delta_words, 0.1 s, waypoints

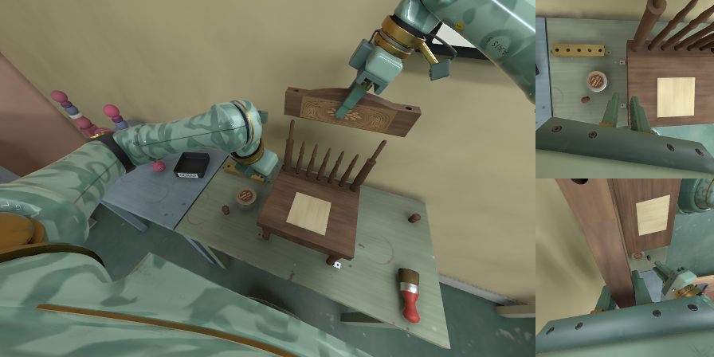R 165 214 367, -31 94 11, -35 0 -94, 26. L -14 379 314, 20 94 28, 82 0 -57, 19. Base. Head 21 52. Camera 649, 0 79 62, 100 0 0

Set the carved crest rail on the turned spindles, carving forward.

R left 1 down 16 away 3 tipaway 0 close 26 L right 1 tipaway 0 B500500500
